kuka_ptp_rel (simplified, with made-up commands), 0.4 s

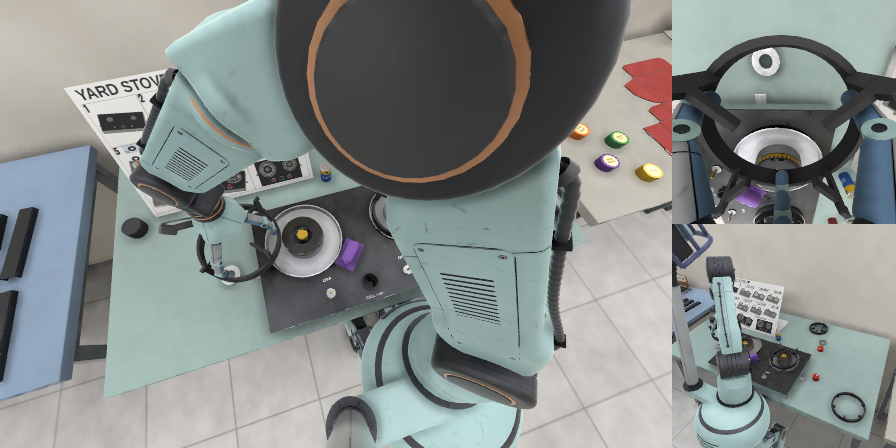R joints -49 19 108 -10 46 85, 290 343 135, 0 0 -100, 87 -50 0, 142, tips 0 -81 142, 68 37 147, -69 36 146. Torso joints 220. Base. Head -17 66. Camera 33 193 664, 39 -12 -91, -30 -96 0

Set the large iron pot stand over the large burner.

PTP_REL {A1 7.64, A2 -9.94, A3 12.44, A4 0.71, A5 -3.48, A6 -7.72}
GRIP(142.1)
